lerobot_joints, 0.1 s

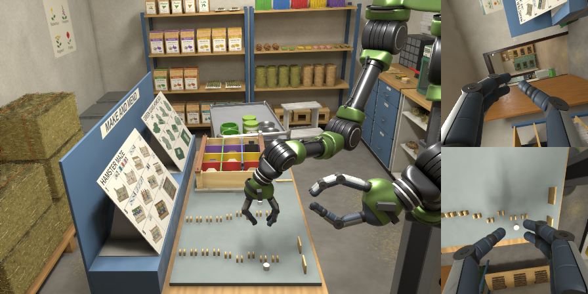R joints -42 30 73 -25 -77 -136, 550 157 1023, -8 0 -100, -100 4 8, 29, tips 0 -24 145, 12 22 146, -12 23 147. L joints 60 8 131 40 -99 -57, 478 511 1322, 99 -16 0, 5 33 -94, 12, tips 0 15 145, 12 -14 147, -12 -14 147. Torso joints 781. Base. Camera 650 1120 1710, 2 -91 -40, -100 0 -4
{"right_j1.pos": -42.1, "right_j2.pos": 29.6, "right_j3.pos": 72.9, "right_j4.pos": -24.6, "right_j5.pos": -76.5, "right_j6.pos": -135.6, "right_grip.pos": 23, "right_thumb_x.pos": 0.0, "right_thumb_y.pos": -23.6, "right_thumb_z.pos": 145.1, "right_index_x.pos": 11.5, "right_index_y.pos": 22.5, "right_index_z.pos": 146.4, "right_middle_x.pos": -11.5, "right_middle_y.pos": 22.9, "right_middle_z.pos": 146.9, "left_j1.pos": 60.1, "left_j2.pos": 8.2, "left_j3.pos": 130.8, "left_j4.pos": 40.2, "left_j5.pos": -98.6, "left_j6.pos": -57.1, "left_grip.pos": 10, "left_thumb_x.pos": 0.0, "left_thumb_y.pos": 14.9, "left_thumb_z.pos": 145.1, "left_index_x.pos": 11.5, "left_index_y.pos": -14.0, "left_index_z.pos": 146.6, "left_middle_x.pos": -11.5, "left_middle_y.pos": -14.4, "left_middle_z.pos": 146.5, "t1.pos": 781.0, "forward.pos": 0.0, "left.pos": 0.0, "turn_left.pos": 0.0}

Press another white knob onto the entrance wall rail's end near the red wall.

{"right_j1.pos": -42.0, "right_j2.pos": 29.4, "right_j3.pos": 73.2, "right_j4.pos": -24.5, "right_j5.pos": -76.6, "right_j6.pos": -135.7, "right_grip.pos": 23, "right_thumb_x.pos": 0.0, "right_thumb_y.pos": -23.6, "right_thumb_z.pos": 145.0, "right_index_x.pos": 11.5, "right_index_y.pos": 23.0, "right_index_z.pos": 146.1, "right_middle_x.pos": -11.5, "right_middle_y.pos": 22.7, "right_middle_z.pos": 146.9, "left_j1.pos": 60.0, "left_j2.pos": 8.1, "left_j3.pos": 131.1, "left_j4.pos": 40.1, "left_j5.pos": -98.7, "left_j6.pos": -56.9, "left_grip.pos": 10, "left_thumb_x.pos": 0.0, "left_thumb_y.pos": 14.3, "left_thumb_z.pos": 145.2, "left_index_x.pos": 11.5, "left_index_y.pos": -13.6, "left_index_z.pos": 146.7, "left_middle_x.pos": -11.5, "left_middle_y.pos": -14.5, "left_middle_z.pos": 146.5, "t1.pos": 781.0, "forward.pos": -3.4, "left.pos": 29.0, "turn_left.pos": 0.0}
